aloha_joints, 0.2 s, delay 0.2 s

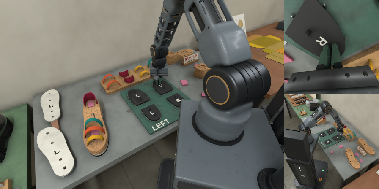R joints 54 43 110 0 26 -157, 310 -347 32, 1 -2 -100, 97 22 1, 7. Torso joints 588. Base. Camera 203 361 555, 21 -72 -66, -97 -24 -5
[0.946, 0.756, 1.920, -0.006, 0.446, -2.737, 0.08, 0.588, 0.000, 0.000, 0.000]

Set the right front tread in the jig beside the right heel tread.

[0.946, 0.762, 1.918, -0.007, 0.443, -2.733, 0.20, 0.588, 0.000, 0.000, 0.000]
